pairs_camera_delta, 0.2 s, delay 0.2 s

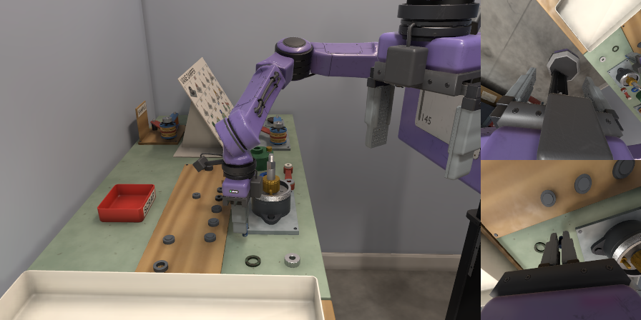R 1 140 822, 3 91 41, 22 -40 89, 11. L 194 -12 427, 3 92 40, -51 -33 80, 94. Base. Camera 500, -3 -91 -41

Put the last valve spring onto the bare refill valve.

R: position x=+32 y=-113 z=-2 rotation rx=-1.2 ry=-37.5 rz=-16.6 grip=-10 | L: position x=+0 y=+0 z=+0 | base forward=+0 left=+0 turn_left=+0.0
